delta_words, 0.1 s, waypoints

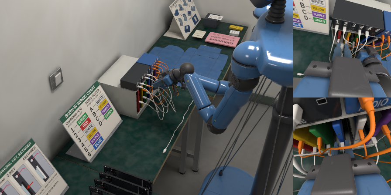R 27 1279 1736, -74 58 34, 42 0 91, 20. L 45 1145 1579, -70 64 32, 41 0 91, 11. Base. Camera 1395, 0 62 79, 100 1 0

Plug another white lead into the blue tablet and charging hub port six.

R right 27 up 10 near 13 tipnear 1 open 1 L right 1 close 11 B500500500
